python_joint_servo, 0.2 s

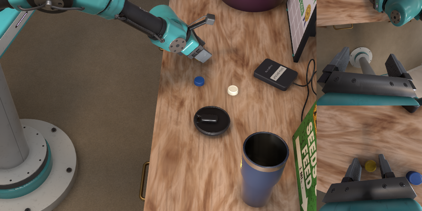R joints -14 70 72 150 -5 3, 774 123 788, 54 36 -76, 55 -83 0, 47. L joints -9 16 123 -9 26 -169, 529 215 1023, 28 -31 -91, -9 -95 29, 94. Camera 989 -1033 1837, -20 64 -74, 96 28 -2
right.servo_j([-0.239, 1.216, 1.262, 2.614, -0.094, 0.058])
right.gripper.move(0.047)
left.servo_j([-0.163, 0.275, 2.146, -0.163, 0.447, -2.942])
left.gripper.move(0.094)

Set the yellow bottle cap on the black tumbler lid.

right.servo_j([-0.239, 1.217, 1.261, 2.612, -0.094, 0.060])
